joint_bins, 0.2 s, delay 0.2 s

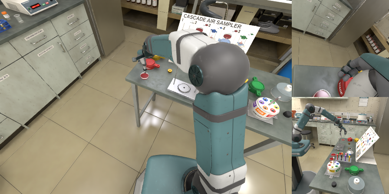R joints -30 27 93 23 0, 595 329 893, 0 0 -100, 86 51 0, 68, tips 15 5 125, 21 88 126, 4 89 125. Torso joints 477. Base. Head 12 54. Camera 11 188 1419, 57 12 -81, 20 -98 0

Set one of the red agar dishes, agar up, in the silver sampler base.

128 130 130 124 128 181 128 128 128 128 128 128 128 128 128 128 128 128 128 128 128
